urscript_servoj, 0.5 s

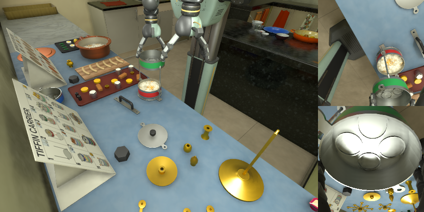R joints 109 19 -106 127 -66 0 53, 392 -5 1092, 10 14 -98, -82 57 0, 126, tips 0 -76 145, 23 70 147, 0 73 146, -23 70 148. L joints 135 46 -126 123 -73 25 -53, 449 244 1182, -1 0 -100, 83 -56 0, 126, tips 0 85 139, 23 -84 140, 0 -84 140, -23 -84 140. Torso joints 864. Base. Camera 937 600 1456, -53 -53 -67, -72 69 2
servoj([1.9010, 0.3260, -1.8453, 2.2208, -1.1440, 0.0050, 0.9235]) # right
rq_move(0) # right
set_thumb([0.000, -0.076, 0.145]) # right
set_index([0.023, 0.070, 0.147]) # right
set_middle([0.000, 0.073, 0.146]) # right
set_ring([-0.023, 0.070, 0.148]) # right
servoj([2.3551, 0.7957, -2.1981, 2.1401, -1.2656, 0.4277, -0.9211]) # left
rq_move(0) # left
set_thumb([0.000, 0.085, 0.139]) # left
set_index([0.023, -0.084, 0.140]) # left
set_middle([0.000, -0.084, 0.140]) # left
set_ring([-0.023, -0.084, 0.140]) # left
set_torso([0.864])
set_base([0.000, 0.000, 0.0000])

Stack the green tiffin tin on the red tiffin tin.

servoj([1.8763, 0.2961, -1.8627, 2.0995, -1.1367, 0.0065, 0.8342]) # right
rq_move(19) # right
set_thumb([0.000, -0.063, 0.150]) # right
set_index([0.023, 0.064, 0.149]) # right
set_middle([0.000, 0.062, 0.150]) # right
set_ring([-0.023, 0.064, 0.149]) # right
servoj([2.3559, 0.7963, -2.1975, 2.1424, -1.2658, 0.4276, -0.9194]) # left
set_thumb([0.000, 0.086, 0.138]) # left
set_index([0.023, -0.085, 0.140]) # left
